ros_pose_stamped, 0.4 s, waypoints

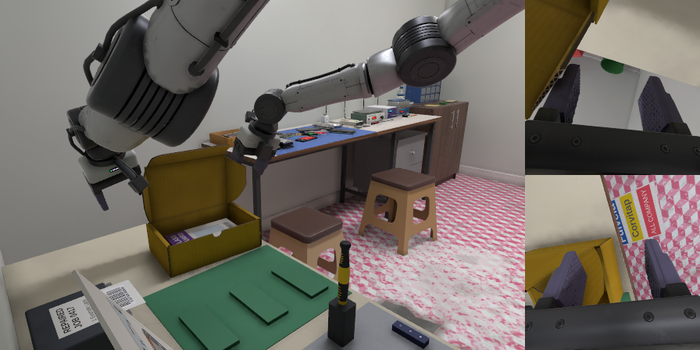R 666 17 153, 40 19 -90, -5 -97 -23, 64. L 672 329 153, 38 -20 -90, -1 97 -22, 64. Base. Camera -70 484 403, 78 -55 -30, -58 -81 -2
right_pose: {position: {x: 0.6664, y: 0.0168, z: 0.1532}, orientation: {x: -0.973, y: 0.048, z: -0.199, w: 0.107}}
right_gripper: {position: 0.0637}
left_pose: {position: {x: 0.6720, y: 0.3292, z: 0.1532}, orientation: {x: -0.025, y: 0.975, z: -0.109, w: 0.194}}
left_gripper: {position: 0.0640}
base: {forward: 0.0000, left: 0.0000, turn_left: 0.000}

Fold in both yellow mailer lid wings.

right_pose: {position: {x: 0.6624, y: 0.0371, z: 0.1532}, orientation: {x: -0.973, y: 0.048, z: -0.199, w: 0.107}}
right_gripper: {position: 0.0640}
left_pose: {position: {x: 0.6680, y: 0.3095, z: 0.1527}, orientation: {x: -0.025, y: 0.974, z: -0.110, w: 0.195}}
left_gripper: {position: 0.0643}
base: {forward: 0.0000, left: -0.0001, turn_left: 0.000}
